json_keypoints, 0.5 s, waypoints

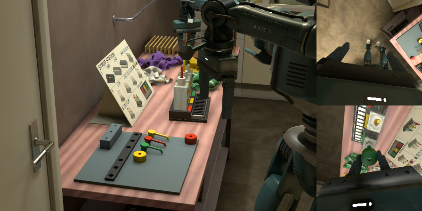R 95 -810 253, 0 0 -100, 100 1 0, 43. L 436 202 438, 0 0 -100, 0 -100 0, 110. Base. Camera 909 1178 884, -30 -87 -39, -95 33 0
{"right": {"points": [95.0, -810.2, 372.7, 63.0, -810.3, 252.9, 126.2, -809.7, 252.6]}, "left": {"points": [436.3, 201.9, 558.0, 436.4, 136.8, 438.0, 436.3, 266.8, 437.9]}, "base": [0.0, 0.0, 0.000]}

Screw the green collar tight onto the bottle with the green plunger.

{"right": {"points": [94.2, -810.6, 367.8, 66.7, -810.9, 248.0, 120.5, -810.6, 247.7]}, "left": {"points": [436.4, 202.0, 558.1, 436.4, 136.9, 438.1, 436.4, 266.9, 438.0]}}
